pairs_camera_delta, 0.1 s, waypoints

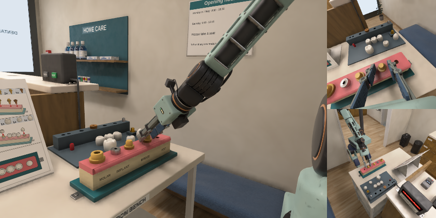R -47 83 668, -52 55 66, 74 -11 67, 41. Camera 315, 4 -98 -20

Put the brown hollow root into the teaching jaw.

position x=-29 y=-34 z=+13 rotation rx=-0.1 ry=-0.4 rz=-0.3
